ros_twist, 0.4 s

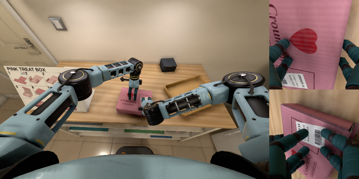R 386 -69 80, 58 2 -82, -82 -3 -58, 20, tips 19 -17 131, 19 19 131, -19 19 131, -19 -17 131. L 488 6 56, -23 4 -97, 96 -17 -24, 87, tips 18 53 131, 19 -50 131, -19 -50 131, -19 53 131. Base. Head 0 54. Camera 121 -1 617, 58 0 -81, 0 -100 0

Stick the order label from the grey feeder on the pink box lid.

right_twist: {linear: {x: 0.001, y: 0.000, z: 0.006}, angular: {x: 0.00, y: 0.00, z: 0.00}}
right_gripper: {position: 0.006}
right_thumb: {thumb_x: 0.000, thumb_y: 0.000, thumb_z: 0.000}
right_index: {index_x: 0.000, index_y: -0.016, index_z: -0.005}
right_middle: {middle_x: 0.000, middle_y: -0.016, middle_z: -0.005}
right_ring: {ring_x: 0.000, ring_y: 0.000, ring_z: 0.000}
left_twist: {linear: {x: 0.001, y: 0.000, z: 0.000}, angular: {x: 0.00, y: 0.00, z: 0.00}}
left_gripper: {position: 0.072}
left_thumb: {thumb_x: 0.000, thumb_y: -0.001, thumb_z: 0.001}
left_index: {index_x: 0.000, index_y: -0.002, index_z: 0.000}
left_middle: {middle_x: 0.000, middle_y: -0.002, middle_z: 0.000}
left_ring: {ring_x: 0.000, ring_y: 0.002, ring_z: 0.001}
cmd_vel: {linear: {x: 0.000, y: 0.000}, angular: {z: 0.000}}
head: {pan: 0.00, tilt: 0.00}
